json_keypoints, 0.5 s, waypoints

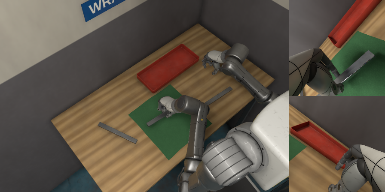R 560 -169 133, 0 0 -100, 99 14 0, 25, tips 14 22 134, 17 79 135, 7 47 80, -11 44 72. L 502 137 45, -2 21 -98, -100 -8 0, 9, tips 16 -33 134, 17 -67 135, 7 -48 67, -11 -46 60. Base. Camera -31 541 1269, 47 -25 -85, -51 -86 -3
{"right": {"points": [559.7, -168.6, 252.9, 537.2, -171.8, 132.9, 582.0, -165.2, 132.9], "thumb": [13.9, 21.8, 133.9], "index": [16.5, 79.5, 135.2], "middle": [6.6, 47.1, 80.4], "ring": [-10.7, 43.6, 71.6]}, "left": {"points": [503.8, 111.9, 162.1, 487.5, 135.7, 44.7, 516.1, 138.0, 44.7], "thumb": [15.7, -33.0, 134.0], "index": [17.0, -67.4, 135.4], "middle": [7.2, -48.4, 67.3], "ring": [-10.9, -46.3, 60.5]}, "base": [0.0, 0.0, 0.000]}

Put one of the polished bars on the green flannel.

{"right": {"points": [559.7, -168.6, 252.8, 537.2, -171.9, 132.8, 582.0, -165.3, 132.8], "thumb": [13.5, 21.7, 133.8], "index": [16.5, 78.9, 135.3], "middle": [6.5, 47.3, 80.5], "ring": [-10.0, 43.5, 71.3]}, "left": {"points": [500.3, 98.6, 162.3, 486.8, 122.1, 44.9, 506.6, 124.9, 44.9], "thumb": [15.7, -44.0, 131.0], "index": [18.4, -56.6, 132.3], "middle": [7.1, -48.5, 68.2], "ring": [-11.1, -46.0, 60.1]}, "base": [-0.6, -0.6, 0.000]}
